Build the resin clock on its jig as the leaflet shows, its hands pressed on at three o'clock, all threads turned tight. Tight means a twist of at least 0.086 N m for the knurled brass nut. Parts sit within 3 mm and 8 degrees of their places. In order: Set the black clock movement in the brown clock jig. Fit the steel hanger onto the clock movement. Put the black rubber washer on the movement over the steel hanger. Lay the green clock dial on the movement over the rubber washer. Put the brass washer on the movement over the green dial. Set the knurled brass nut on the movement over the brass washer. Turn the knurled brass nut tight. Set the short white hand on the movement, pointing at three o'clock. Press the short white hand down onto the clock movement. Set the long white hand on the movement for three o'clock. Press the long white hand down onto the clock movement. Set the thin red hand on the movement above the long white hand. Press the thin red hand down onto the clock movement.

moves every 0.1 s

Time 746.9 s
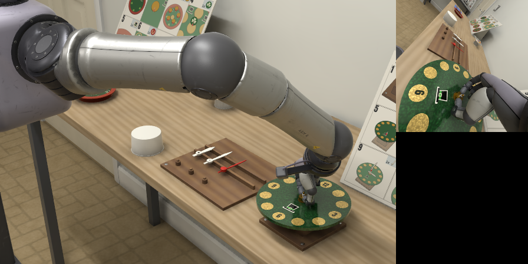C528 R546671500500600499496501600006t514525590i515550592m506537553r492535547e503580449

R499500500501558500500
R499500500501556500500m500501499r499501499
R499500499500555500500
R499500498500555500500
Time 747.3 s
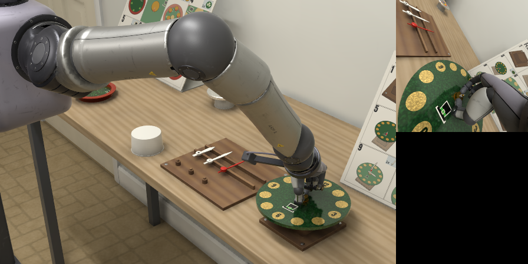C528 R546671500500600500558500581006t514525590i515550592m506538552r491536546e499572447

R499500498499554500500
R499500498499554500500e511482528
R499500499499553500500
R498500499499553500500
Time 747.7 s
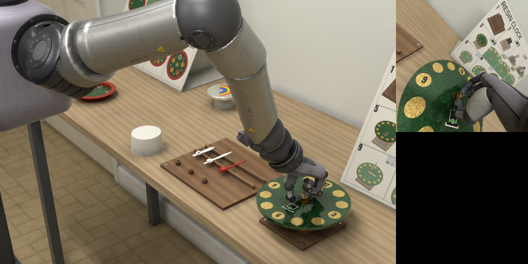C528 R546671500500600500595500532006t514525590i515550592m506538552r491536546e502565456

R498500499499553500500
R498500499499554500500e514501531
R497500499500555499500
R497500499500556499500
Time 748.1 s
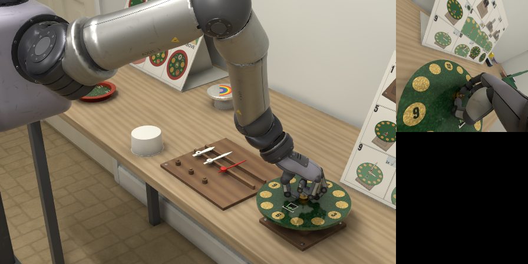C528 R546671499500600500595500470006t514525590i515550592m506538552r491536546e506565466

R497500500500556500500
R497500500500551501500
R497500501500544501500t501506497i501495497
R498500501500531500500t500502499i500498499
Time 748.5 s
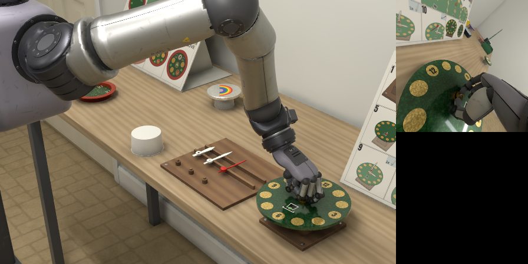C528 R545672499500600500564500423006t515525590i515550591m506538552r491536546e510568475

R498500501500519500500t500499500i500501500
R498500500500509500500t500497500i500502500
R499499500500504500500t500496500i500503500
Rt500495500i500504500
